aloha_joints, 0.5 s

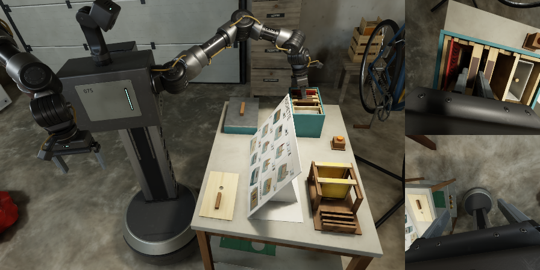R joints 149 -6 -133 101 -29 49 -159, 457 -10 310, 0 0 -100, 0 -100 0, 110. L joints 63 132 -97 76 -54 17 -61, -61 852 133, 5 24 -97, 97 -23 0, 23. Torso joints 726. Base. Camera 1011 381 846, -77 -3 -64, 4 99 -10
[1.101, 2.311, -1.691, 1.333, -0.937, 0.297, -1.068, 0.21, 2.596, -0.102, -2.327, 1.767, -0.503, 0.851, -2.767, 1.00, 0.726, 0.000, 0.000, 0.000]

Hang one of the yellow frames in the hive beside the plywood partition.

[1.038, 2.321, -1.613, 1.352, -0.971, 0.321, -1.043, 0.24, 2.595, -0.102, -2.328, 1.767, -0.503, 0.851, -2.767, 1.00, 0.727, 0.000, 0.000, 0.000]
